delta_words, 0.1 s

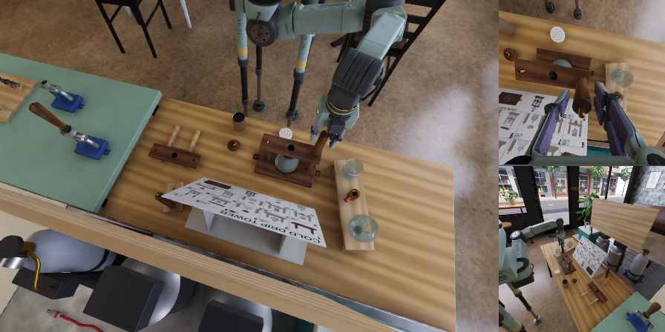R 188 591 332, 0 100 1, 99 0 -13, 42. Base. Camera 843, -3 92 39, 100 3 0

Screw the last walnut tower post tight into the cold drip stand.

R up 20 B500500500
